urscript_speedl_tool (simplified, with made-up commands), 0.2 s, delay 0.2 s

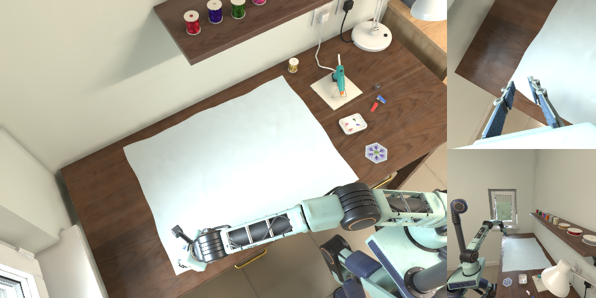R -183 1191 271, -38 91 13, 34 0 94, 36. Camera 1285, -5 88 47, 100 5 0

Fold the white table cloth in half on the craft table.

speedl(in_tool([0.007, -0.012, 0.020, 0.00, 0.00, 0.00]), a=5)
rq_move(188)
